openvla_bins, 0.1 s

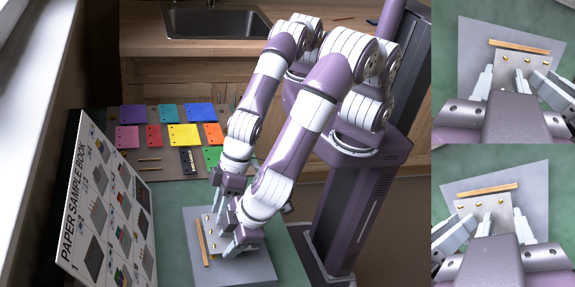R 11 169 943, -23 92 32, -20 -37 91, 38. L 28 220 875, -34 63 70, -16 -77 62, 38. Base. Camera 1555, 8 -81 -59

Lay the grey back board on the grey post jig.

128 133 131 128 128 128 100 127 133 131 128 128 128 100 128 128 128
